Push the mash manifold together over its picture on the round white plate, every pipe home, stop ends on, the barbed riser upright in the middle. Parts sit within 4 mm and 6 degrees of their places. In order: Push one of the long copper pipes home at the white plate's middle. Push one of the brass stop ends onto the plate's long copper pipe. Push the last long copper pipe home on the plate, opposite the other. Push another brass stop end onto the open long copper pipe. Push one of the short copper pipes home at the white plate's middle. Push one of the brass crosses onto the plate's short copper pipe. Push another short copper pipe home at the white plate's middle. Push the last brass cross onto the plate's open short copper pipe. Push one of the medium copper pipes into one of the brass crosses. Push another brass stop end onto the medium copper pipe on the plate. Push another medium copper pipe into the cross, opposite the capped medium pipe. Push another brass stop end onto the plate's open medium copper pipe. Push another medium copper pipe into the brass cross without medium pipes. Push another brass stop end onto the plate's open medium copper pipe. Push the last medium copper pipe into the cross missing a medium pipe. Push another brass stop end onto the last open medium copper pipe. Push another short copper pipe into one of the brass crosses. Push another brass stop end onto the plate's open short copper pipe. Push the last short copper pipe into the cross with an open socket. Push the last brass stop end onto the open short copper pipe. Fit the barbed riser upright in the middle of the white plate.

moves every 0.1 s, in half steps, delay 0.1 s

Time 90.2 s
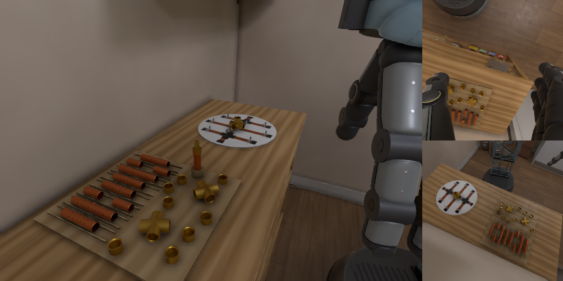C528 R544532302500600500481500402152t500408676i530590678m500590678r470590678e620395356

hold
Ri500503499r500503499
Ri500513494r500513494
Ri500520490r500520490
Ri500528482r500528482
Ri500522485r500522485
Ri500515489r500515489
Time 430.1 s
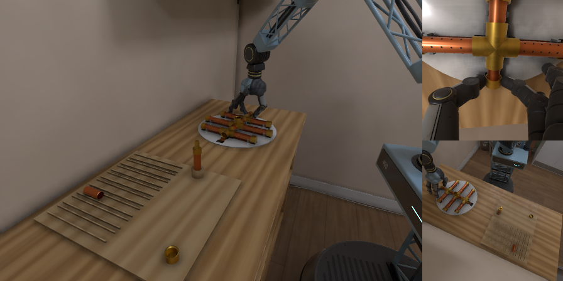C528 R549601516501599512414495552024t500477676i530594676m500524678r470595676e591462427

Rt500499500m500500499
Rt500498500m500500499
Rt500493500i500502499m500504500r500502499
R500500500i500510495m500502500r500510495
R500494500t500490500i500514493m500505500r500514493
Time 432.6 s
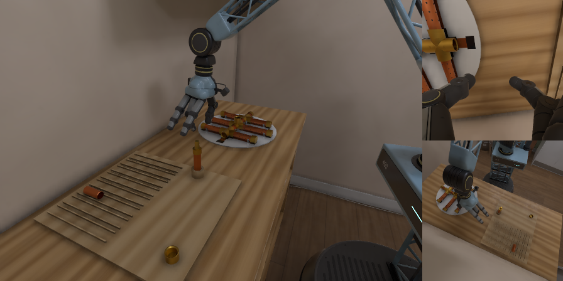C528 R488587447494600501449497414061t500456675i530624657m500541678r470624657e584459410

R420500408500442500500
R420500410500442500500
R420500410500440500500
R419500409499440498500
R420500408500442497500
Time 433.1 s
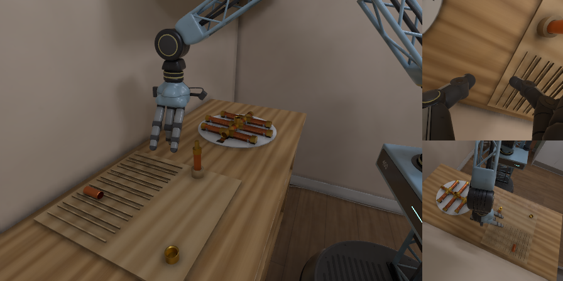C528 R467587423496600498501498400061t500456675i530624657m500541678r470624657e571468409

R420500408502442499500
R420500408501440502500
R420500410500440500500
R420500410502442499500
R417502407503442500500
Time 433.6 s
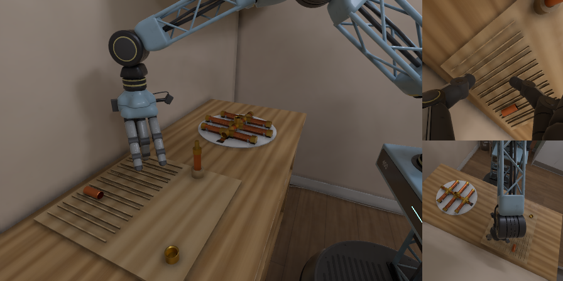C528 R448586402499600497548498412061t500456675i530624657m500541678r470624657e558479404

R420504408503442500500
R424518412501444502500
R429532418501448502500
R445532439501460502500
R465524459501474502500
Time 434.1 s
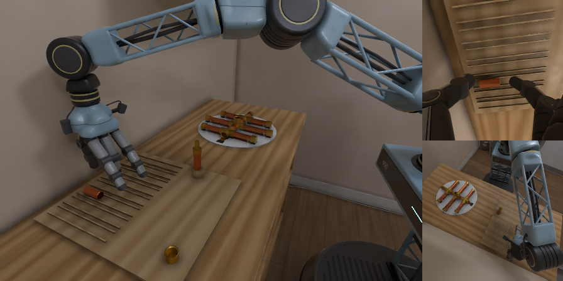C528 R428590379501600499585498447061t500456675i530624657m500541678r470624657e541501392

R483510483501488502500
hold
hold
hold
hold
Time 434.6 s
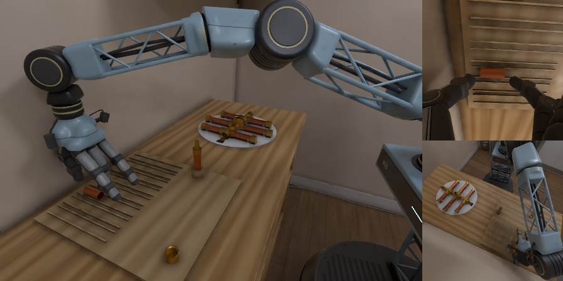C528 R423593374501600500591499458061t500456675i530624657m500541678r470624657e537509388

R500506500
R500512500
R500524500
R501532502
R501534502
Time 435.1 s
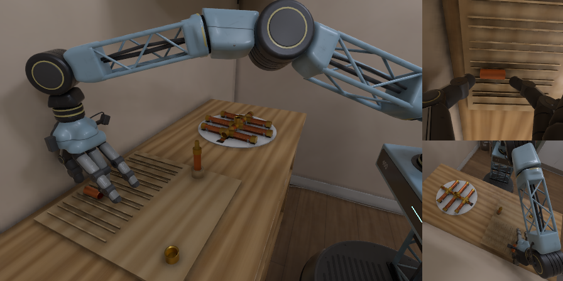C528 R423596374501600500590499457061t500456675i530624657m500541678r470624657e536510388

R501526502t500501501m500498500
R500514500498500501500t500504501m500495500
R500506500t500505500m500494499
Rt500505500m500494500
R500500500t500505500m500495500
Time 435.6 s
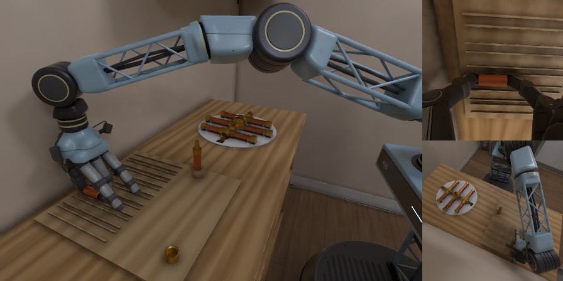C528 R423601374501600499590499457055t500459676i530624657m500538678r470624657e536511389

Rt500505500m500495500
Rt500501500m500498500
Rt500506499i500497503m500490498r500497503
Rt500511497i500494505m500482495r500493506
Rt500515496i500493506m500477493
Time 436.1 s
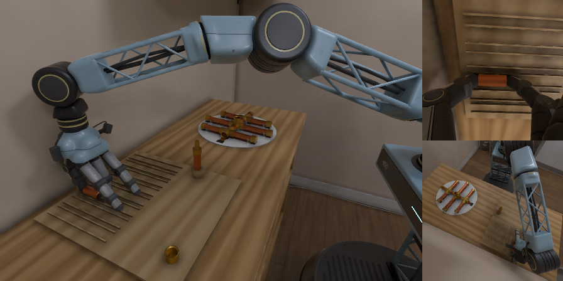C528 R423601374501600499590499457048t500462676i530623658m500534678r470624658e536511389

R500498500i500492506r500492506
R500490500t500516496i500492506m500477493r500492506
R500478500i500492506r500492506
R500452500i500492505r500492505
R501430502i500492505r500492505
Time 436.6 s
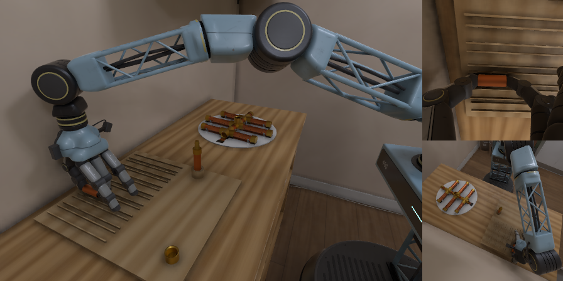C528 R423599374501600499590499457046t500463676i530613666m500533678r470613667e536511389

R501410502i500492505r500492505
R503406503i500492505r500492505
R516412513500506500500i500492504r500493504
R531424529499514498500i500493504r500496502
R554448554499526498500
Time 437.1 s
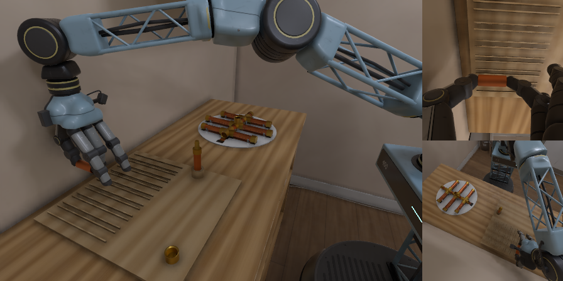C528 R424579375500600499590499456046t500463676i530601673m500533678r470601674e539503388

R571476572499534498500i500496502r500498501
R584494581502540499500
R589498585500542500500
R590504586499542498500
R591504591499544498500
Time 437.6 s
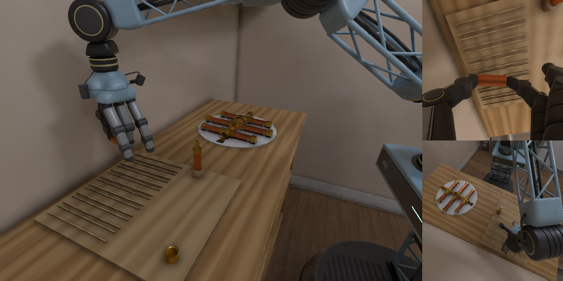C528 R445572394500600499570500429046t500463676i530595676m500533678r470598675e560477402

R589504588499544498500
R589504588500542497500e566444518
R590504589500542497500
R589504588499542498500
R589506588499542498500
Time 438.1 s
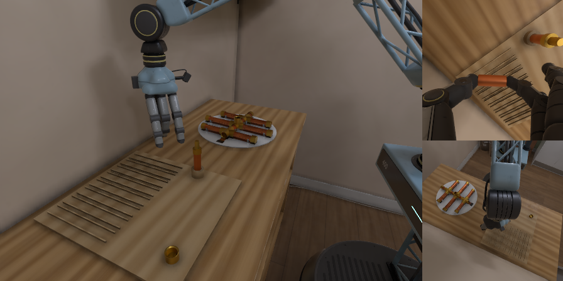C528 R468573417500600499537499407046t500463676i530595676m500533678r470598675e578462408

R589510588499542498500
R584526581500540497500
R579544575500538497500
R555564556500528500500
R534576532500516500500
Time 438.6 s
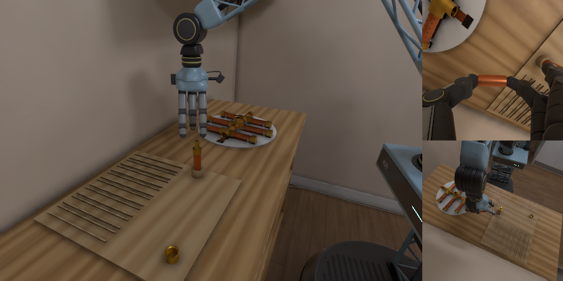C528 R488579437500600498505498400046t500463676i530595676m500533678r470598675e588456412

R513580513
R503576503
R500556500
R499536498
R500518500
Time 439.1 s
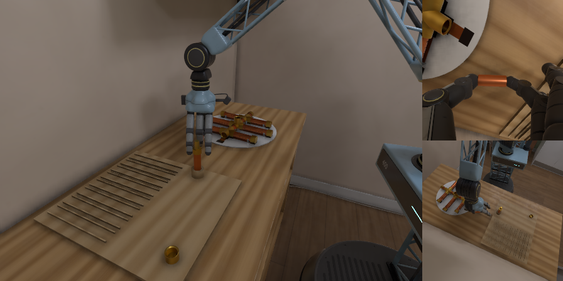C528 R492597441500600498498498400046t500463676i530595676m500533678r470598676e583461416

hold
hold
hold
hold
R500502500
R500508500
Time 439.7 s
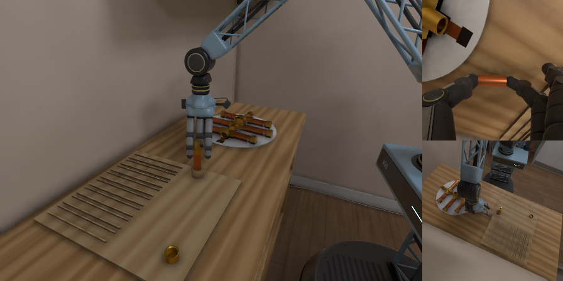C528 R492600441500600498498498400046t500463676i530595676m500533678r470598676e582462417

R500514500
R500516500
R500512500502500499500
R500508500t500511497m500482495r500499500
Rt500504499m500494499r500499500
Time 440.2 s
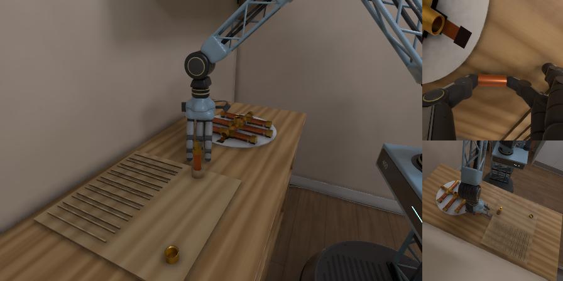C528 R492603441500600499498499400046t500463676i530595676m500533678r470598676e581463417

Rt500499500m500501500r500501500
Rr500501500
Rt500499500
Rt500499500m500500499
Rt500497500m500502500
Rt500493500i500510495m500508500r500509495
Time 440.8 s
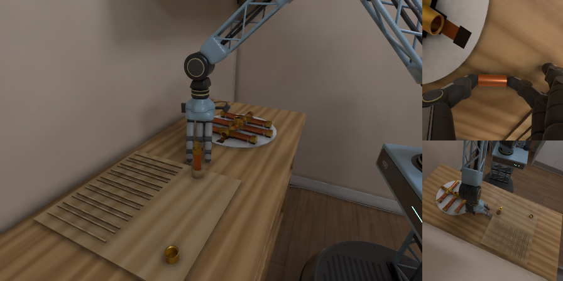C528 R492603441500600499498499400051t500461676i530595676m500535678r470598676e581464417

R500498500500502500500t500491500i500517491m500510500r500514491
R500490500t500494500i500517490m500507500r500515491
R500482500500508500500t500497500i500516489m500503500r500514490
R500482500500526500500i500514490r500513490
R500488500500548500500i500511491r500506495
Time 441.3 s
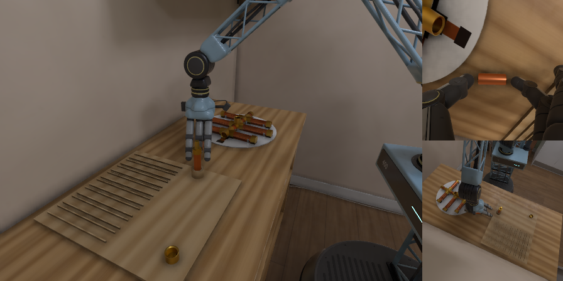C528 R492601441500600499496499400067t500454676i530613667m500544678r470615665e581463416

R500494500500564500500i500507494r500505496
R502496499500574500500t500502500m500498500r500507493
R502498496500578500500t500505500i500502498m500495500
R499500493500578500500t500509500m500491500
R500500490500582500500t500511500m500489500
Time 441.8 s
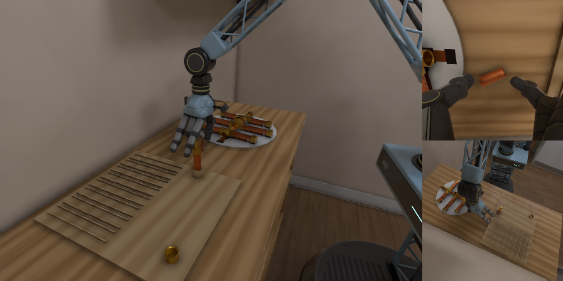C528 R492600441499600499437499423062t500456676i530624657m500542678r470620661e579461408

R500500490499590498500t500512500m500488500e482498453
R500500487499592498500t500508500m500493500e481500451
R498504488502588499500t500504499i500499501m500494499r500504496e483502457
R501510492502566499500t500501500i500501500m500499500r500505495e485504471
R501514494500540500500t500503500m500497500
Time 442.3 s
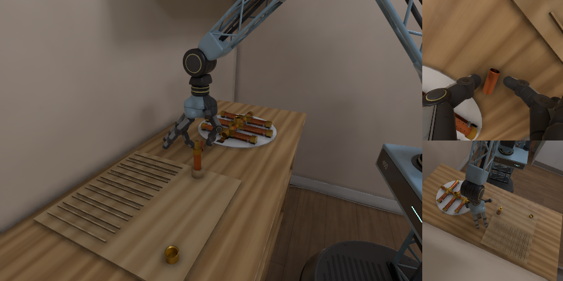C528 R492600438499600500401499483038t500468676i530624657m500529678r470619662e576461399

R500516497500518500500i500500501m500496499
R500512500500506500500t500508498i500494505m500487496r500503498
R500506500t500501500i500499501m500499500r500506495
Rt500502499m500498500
R500500500t500499501m500505502
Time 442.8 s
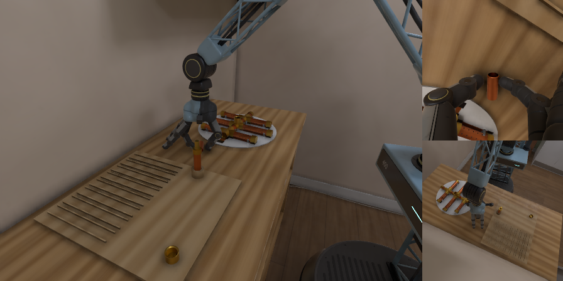C528 R492603438500600500400500503025t500473675i530620661m500521676r470621660e574462397

Ri500503497
Rm500503501
R499502498
R500504497500498500500t500501500m500500501
Rt500504500m500496500
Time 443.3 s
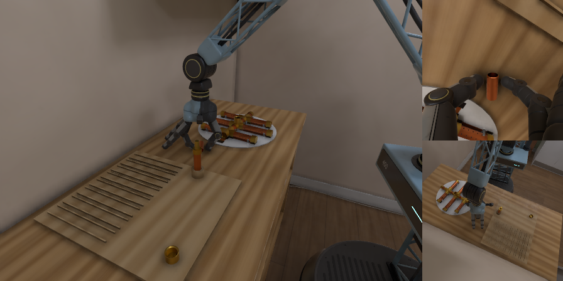C528 R492603438500600500400500502031t500471676i530621660m500526678r470624657e573462397

Rt500505500
Rm500495500
Rt500505500m500495500
Rt500505500m500495500
Rm500495500
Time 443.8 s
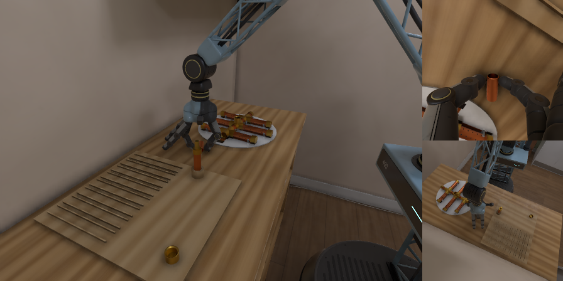C528 R492603437500600500400500501022t500476676i530621660m500521678r470624657e574462397

Rt500501500m500499500
Rt500503499i500502498m500494498r500499501
Rt500507497i500499501m500489495r500495504
Rt500510496i500494504m500485494r500491507
R501502502i500492506m500487495r500492507
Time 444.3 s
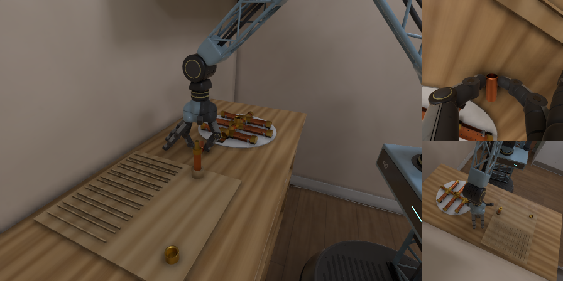C528 R492603437500600500400500501017t500477676i530620662m500518678r470621660e573462397

R504498505500504503500t500510497i500492506m500486495r500492506
R520486515500518503500t500509497i500492505r500492506
R539474530501536504500i500492505r500492505
R559472545501554507500i500492505r500492505
R568476553502562509500i500492505r500493504
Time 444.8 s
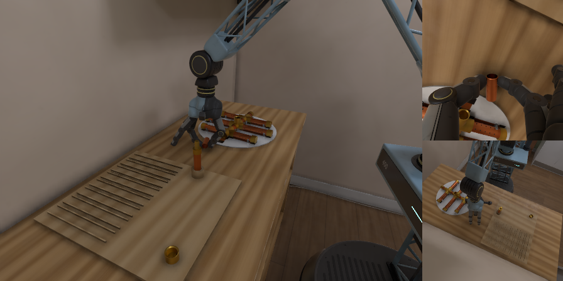C528 R499600443496600501403496525016t500478675i530606671m500517678r470608670e579457396

R559484545502554506500i500493504r500492504
R541490529503536503500
R518496513501518502500r500494503
R508500507i500498501r500494503
hold
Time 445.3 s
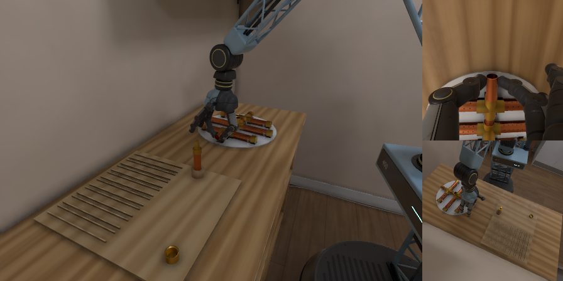C528 R509597450493600503415492551016t500478675i530600675m500517678r470599674e585454395

hold
R497504500500502497500
R496510501500506497500
R497518500
R500518500
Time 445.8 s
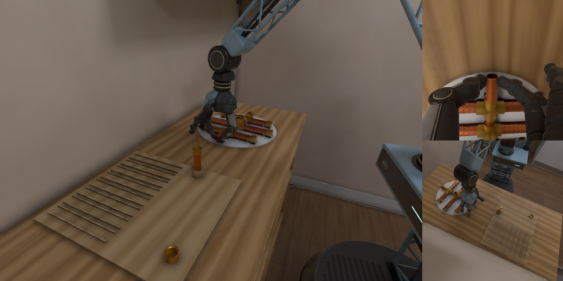C528 R508599450495600504416494553016t500478675i530599675m500517678r470595676e583454395

R501512502
R504506505
R508502509
R508500514
R509500518
